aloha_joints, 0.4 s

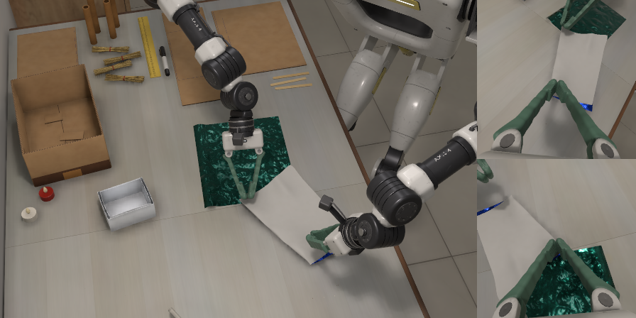R joints 126 32 -114 109 -34 -26 -63, 648 -89 49, 48 39 -79, 63 -78 0, 0. L joints 124 22 -106 55 -58 45 -150, 706 135 91, -14 -62 -77, -98 21 0, 0. Torso joints 331. Camera 1562 523 1422, -55 -38 -75, -55 84 -3
[2.168, 0.389, -1.843, 0.956, -1.010, 0.784, -2.614, 0.00, 2.199, 0.563, -1.992, 1.898, -0.586, -0.459, -1.108, 0.00, 0.331]

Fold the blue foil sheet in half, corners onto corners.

[2.168, 0.388, -1.843, 0.954, -1.010, 0.785, -2.614, 0.00, 2.135, 0.546, -2.005, 1.851, -0.532, -0.484, -1.158, 0.00, 0.331]
